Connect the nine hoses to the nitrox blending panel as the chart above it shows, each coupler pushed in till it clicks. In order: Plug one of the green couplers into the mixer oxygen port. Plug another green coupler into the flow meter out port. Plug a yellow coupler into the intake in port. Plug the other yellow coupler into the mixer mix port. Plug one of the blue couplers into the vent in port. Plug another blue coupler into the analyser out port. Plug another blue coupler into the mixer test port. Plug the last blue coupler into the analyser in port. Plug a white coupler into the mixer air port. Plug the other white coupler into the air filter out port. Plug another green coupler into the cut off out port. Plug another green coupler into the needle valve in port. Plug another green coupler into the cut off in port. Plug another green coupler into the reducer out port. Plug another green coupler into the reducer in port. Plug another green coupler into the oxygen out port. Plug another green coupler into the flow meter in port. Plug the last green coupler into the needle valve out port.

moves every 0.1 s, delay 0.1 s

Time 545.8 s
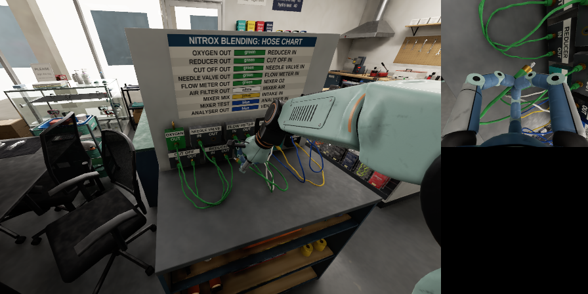C532 R521595373473588540547476585003t500492633i507504627m491508633e546519264 E483532

R471507537499519500500i495496497m515488487
R471509539499519500500t500513491i494496496m516487486
R470510542500518500500t500514490i493495495m517487485
R471510543501516500500t500514489m517486484
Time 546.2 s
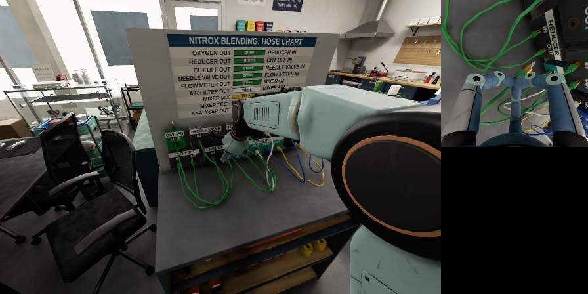C532 R507598391488589544571477567002t500493633i506505627m492509633e539527284 E483532

R477508540500511500500t500515489i492494494m518486483
R484506534500506501500t500516488i491494493m519485482
R491504525
R495502517501501500500t500517486i490492491m520484480
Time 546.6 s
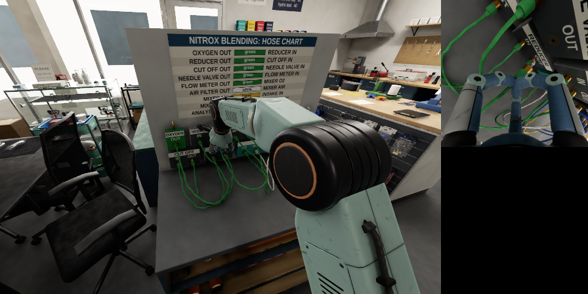C532 R499601406494589545579477557002t500493634i506505627m492509634e533536297 E483532

R498501509i489492491m521483479
Rt500515488i492493493m518485482
hold
hold
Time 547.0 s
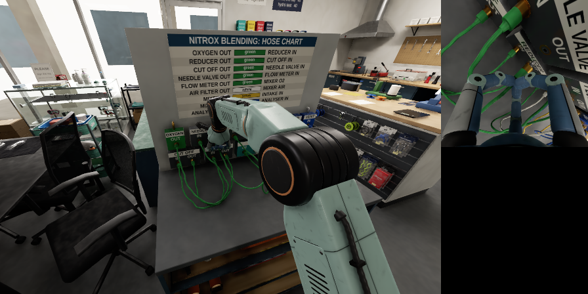C532 R497602411494589545580477556002t500493634i506505628m492509634e531540301 E483532

hold
hold
R499499502501499500500
R498499504502498500500
R498499505502498501500
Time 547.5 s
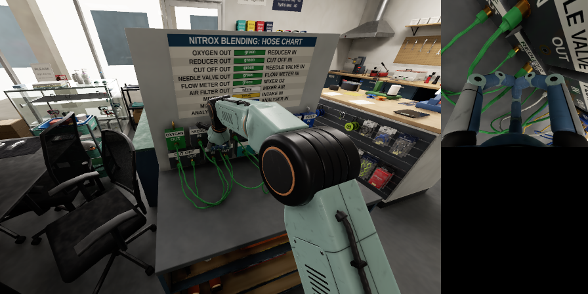C532 R497601411493588546579476556002t500493634i506505628m492509634e531540301 E483532

R498499505502498501500
R498499505502498500500
R498499505502498500500
R498499505502498501500
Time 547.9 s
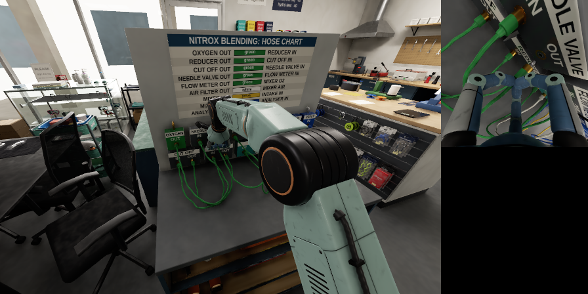C532 R496601414492587549577475558002t500493634i506505628m492509634e531540302 E483532

R498499505502498501500
R498500505
R498500506
R499500506
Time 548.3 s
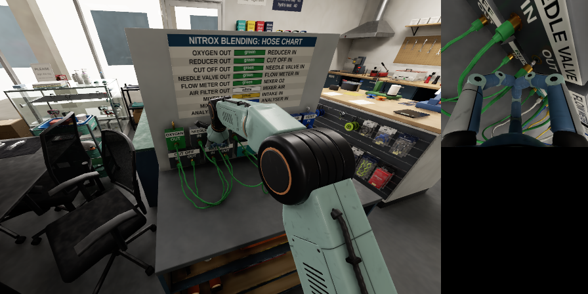C532 R495601416490586550576475559002t500493634i506505628m492509634e531542303 E483532

R499500505
R498500505
R498500506
R498500507t500517486i490492491m520484479
